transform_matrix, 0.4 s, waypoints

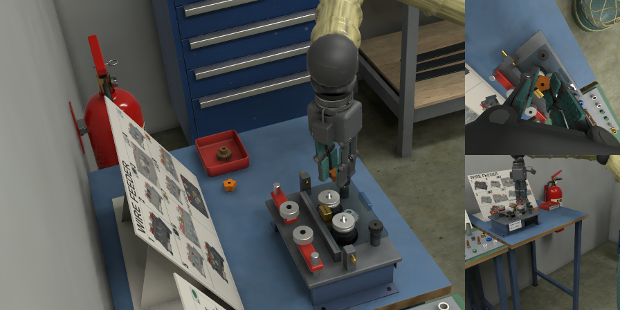R 772 -187 177, -1 0 -100, -34 94 0, 23. Camera 1400 611 1009, -37 -70 -61, -84 53 -11
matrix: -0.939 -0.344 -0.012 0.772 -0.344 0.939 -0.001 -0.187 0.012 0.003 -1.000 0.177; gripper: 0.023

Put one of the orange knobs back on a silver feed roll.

matrix: -0.810 -0.587 0.003 0.808 -0.587 0.810 0.005 -0.127 -0.006 0.002 -1.000 0.161; gripper: 0.001
